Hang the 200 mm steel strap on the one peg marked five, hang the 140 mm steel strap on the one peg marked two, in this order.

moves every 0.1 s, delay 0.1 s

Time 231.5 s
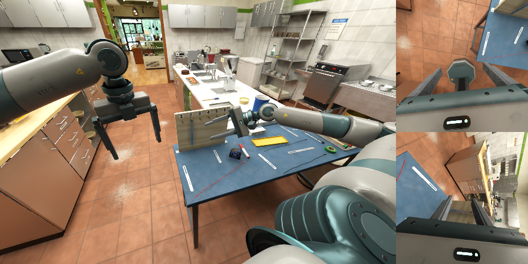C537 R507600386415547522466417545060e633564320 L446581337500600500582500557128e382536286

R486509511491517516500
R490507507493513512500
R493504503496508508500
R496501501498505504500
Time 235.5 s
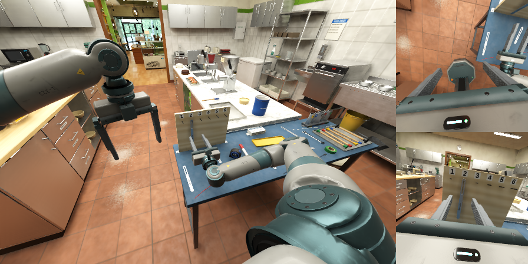C537 R494621403472500596596500528060e594599350 L446581337500600500582500557128e382536286

hold
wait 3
R500498498
R500497497
hold
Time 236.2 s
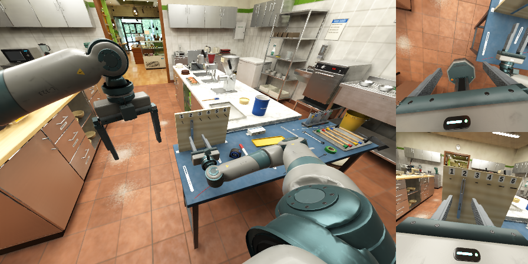C537 R494621403473500596596500527060e593599350 L446581337500600500582500557128e382536286

hold
hold
R497500509500500500476
R494501519
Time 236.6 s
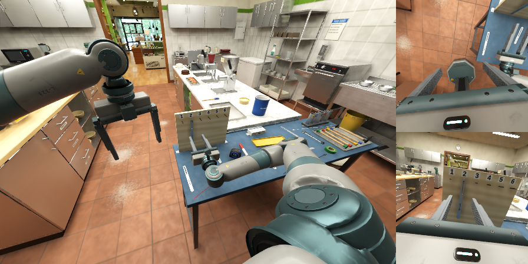C537 R494621402473500596596500527060e593599350 L446581337500600500582500557128e382536286

R490502530500499500500
R489502536
R489502537
R489501534500499500500
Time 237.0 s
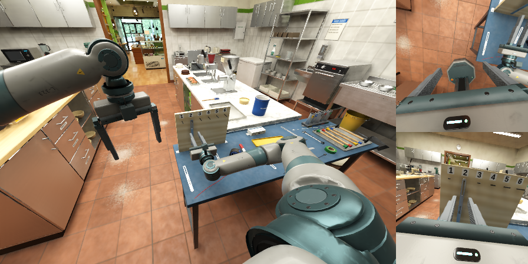C537 R491622413472500596596500528036e591599351 L446581337500600500582500557128e382536286

R491500528
R492500522
R494499518e492497506
R494499515
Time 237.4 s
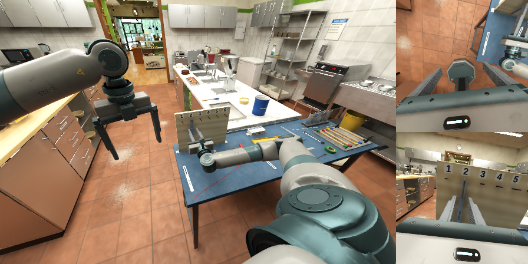C537 R488623422472500596596500528036e589598353 L446581337500600500582500557128e382536286

R496498510
hold
hold
hold
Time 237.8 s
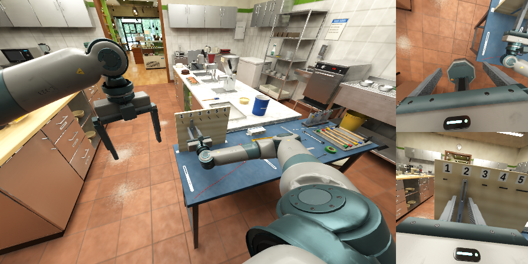C537 R487622426471500596596500529036e587597354 L446581337500600500582500557128e382536286

hold
R500499499501500500464
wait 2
R500499498500500500500
hold
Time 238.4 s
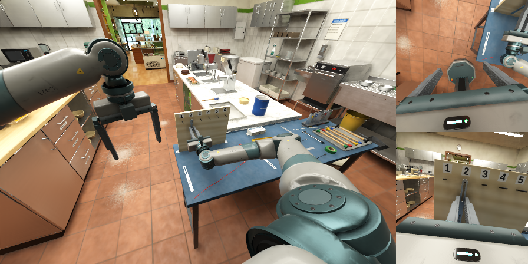C537 R487622426471500596596500529015e587597354 L446581337500600500582500557128e382536286

hold
R500496497
R501491495
R503488490
R506489483
R508492477
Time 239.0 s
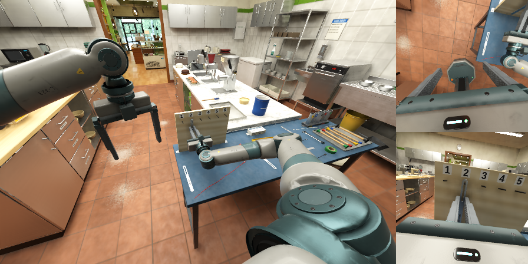C537 R488621425471500596596500529015e588597354 L446581337500600500582500557128e382536286

R509495473
R515496477
R524497485
R537498495
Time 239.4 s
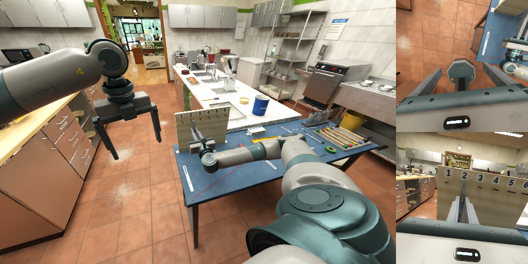C537 R491619418471500596596500529015e591596353 L446581337500600500582500557128e382536286

R549498505
R558498512
R562498516
R561498517
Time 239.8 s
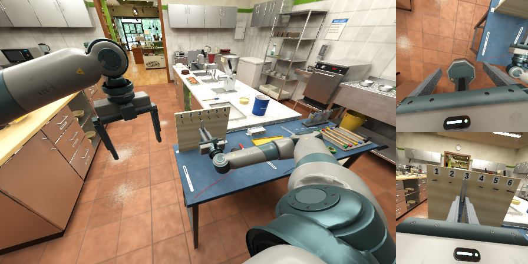C537 R505619418471500596596500529015e603589347 L446581337500600500582500557128e382536286

R559499517
R550498517
R536498518
R520498520
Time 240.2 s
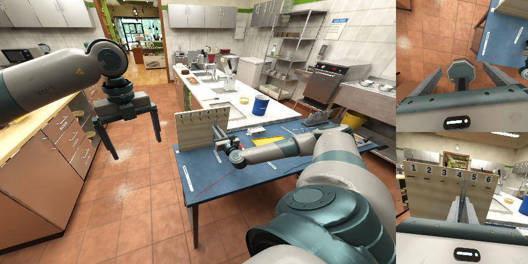C537 R524619424471500596596500529015e615577340 L446581337500600500582500557128e382536286

R506498520
R500498516
R498498509
hold
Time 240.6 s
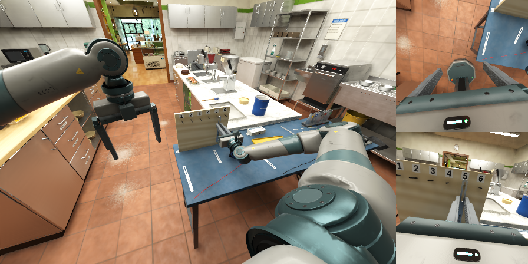C537 R529619430471500596596500529015e616575340 L446581337500600500582500557128e382536286

hold
hold
hold
R499499501
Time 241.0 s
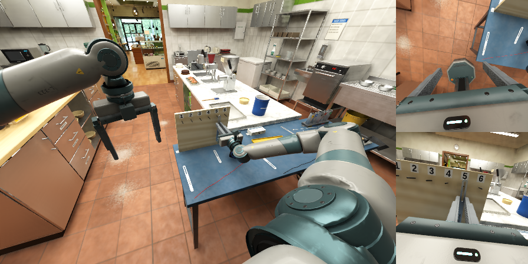C537 R529619431471500596596500529015e616575340 L446581337500600500582500557128e382536286

R498500504
R496501508
R495502511
R495502512e491506507
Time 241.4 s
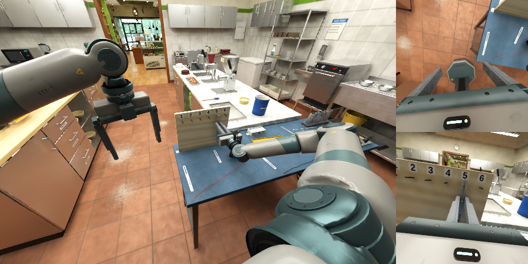C537 R528619433471500596596500529015e615576340 L446581337500600500582500557128e382536286

R496503512e491505507
R497505508
R498506504
R499505500
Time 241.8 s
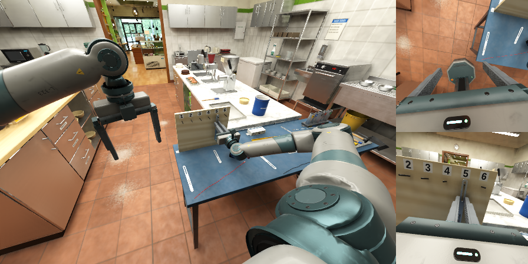C537 R527621437471500596596500529015e613578342 L446581337500600500582500557128e382536286

hold
R500500499
hold
hold
R500499498500500500525
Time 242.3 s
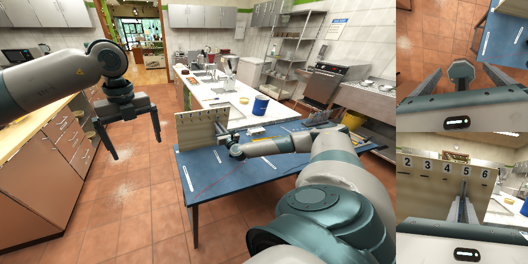C537 R527622438471500596596500529015e612579343 L446581337500600500582500557128e382536286

hold
hold
hold
R500498497
R503498488
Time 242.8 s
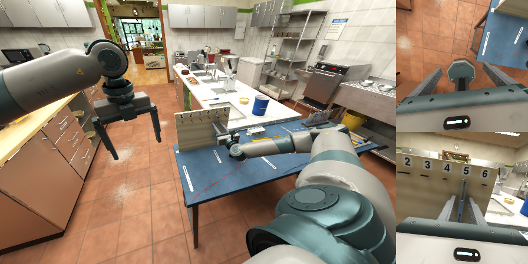C537 R527623438471500596596500529040e612579343 L446581337500600500582500557128e382536286

R507498476
R512499464
R515499457
R519501459497500503500
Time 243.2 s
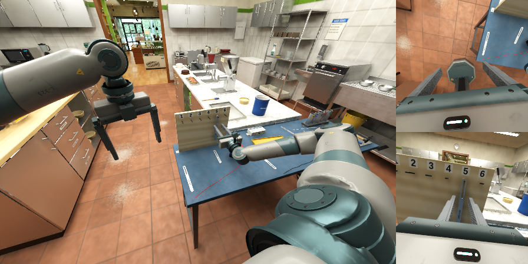C537 R529623430471500596596500529040e615577341 L446581337500600500582500557128e382536286

R521503466493500507500
R522505475488501513500
R521506483483502518500
R520508488480503520500
